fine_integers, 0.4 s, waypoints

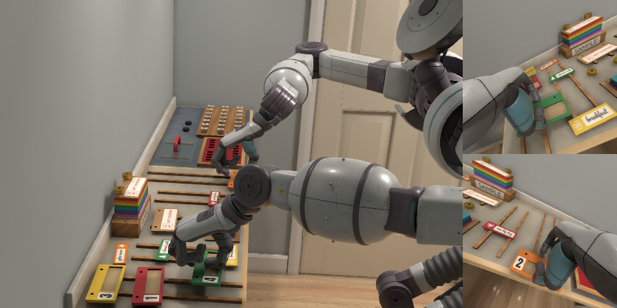R 663 -95 24, 0 14 -99, 100 -6 -1, 12, tips 24 36 134, 26 81 136, 9 54 93. L 711 435 32, 1 -14 -99, -100 -2 0, 6, tips 24 -38 133, 27 -75 135, 9 -54 85. Base. Camera 616 1489 681, 3 -94 -35, -100 -5 4
66302,-9473,2403,-22159,-20767,-1424,1189,2417,3554,13361,2572,8130,13553,891,5436,9257,71149,43498,3244,21711,-21293,1589,624,2423,-3759,13320,2664,-7466,13489,873,-5379,8460,0,0,0

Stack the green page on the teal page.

66326,-9500,2382,-22156,-20765,-1423,1184,2416,3512,13358,2547,8128,13544,891,5440,9269,70517,34531,6210,21692,-21302,1559,0,2490,-4446,13013,2762,-6805,13193,874,-5396,7931,3,-5,0
